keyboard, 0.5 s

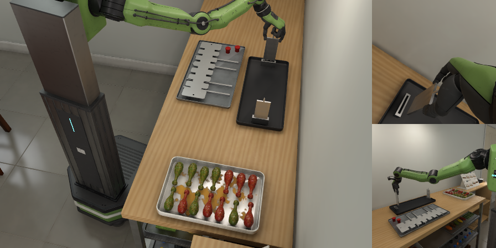R 390 1022 1444, 0 100 -6, 96 -1 -29, 34, tips 15 12 125, 16 77 125, 6 45 63, -10 43 56. Base. Camera 1200, -1 74 67, 100 1 0

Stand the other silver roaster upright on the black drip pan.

> d2 f7 w9 q2 x15
